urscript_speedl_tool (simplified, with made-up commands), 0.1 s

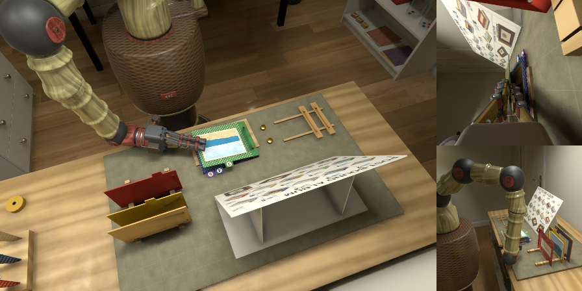R -90 774 471, 98 15 -11, -15 99 -5, 6. Base. Camera 831, -3 85 52, 100 4 0

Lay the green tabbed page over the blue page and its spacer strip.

speedl(in_tool([0.000, 0.000, 0.000, 0.00, 0.00, 0.00]), a=5)
rq_move(215)
set_base([0.000, 0.000, 0.00])
